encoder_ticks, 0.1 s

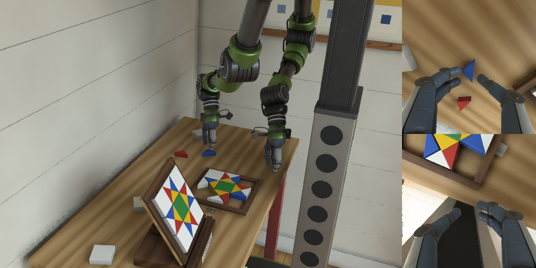R joints -88 -28 104 28 -44 135, 56 23 92, 0 0 -100, 47 -88 0, 29, tips 0 -24 146, 12 22 146, -12 23 146. L joints -53 19 49 -2 -104 -3, 333 -103 52, 4 -5 -100, -57 82 -7, 29, tips 0 23 145, 12 -23 147, -12 -22 147. Torso joints 841. Base. Camera -176 1320 846, 32 -84 -45, -93 -37 3
1052,1733,3231,2366,1547,3580,29,0,-24,146,12,22,146,-12,23,146,1449,2269,2604,2025,863,2019,29,0,23,145,12,-23,147,-12,-22,147,841,0,0,2048

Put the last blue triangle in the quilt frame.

1052,1733,3231,2366,1547,3580,29,0,-24,146,12,23,146,-12,23,146,1450,2283,2563,2025,890,2018,29,0,23,145,12,-22,147,-12,-23,147,841,0,0,2048
